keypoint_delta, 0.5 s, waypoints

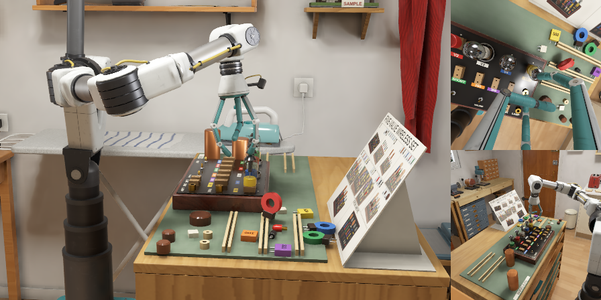R 44 364 1536, 13 99 -11, -24 -7 -97, 67, tips 0 53 155, 29 18 200, -29 16 200. Base. Camera 527, 0 23 97, 100 -1 0

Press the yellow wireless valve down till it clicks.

R504503496489500501492503509t500500500i499491501m500500500 B500500500
